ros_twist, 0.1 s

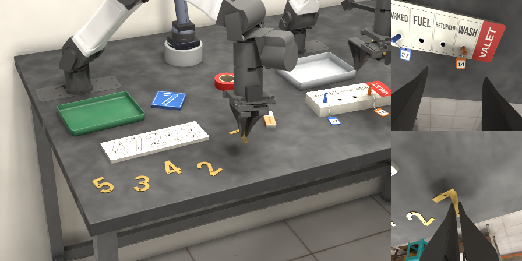R 452 -53 895, 25 -6 -97, 23 97 0, 7. L 397 294 963, 6 3 -100, 7 100 4, 75. Camera 1457 -604 1599, -78 34 -52, 40 92 1

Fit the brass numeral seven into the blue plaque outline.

right_twist: {linear: {x: -0.054, y: -0.011, z: 0.040}, angular: {x: 0.01, y: -0.01, z: -0.31}}
right_gripper: {position: 0.000}
left_twist: {linear: {x: 0.000, y: 0.000, z: 0.000}, angular: {x: 0.00, y: 0.00, z: 0.00}}
left_gripper: {position: 0.075}
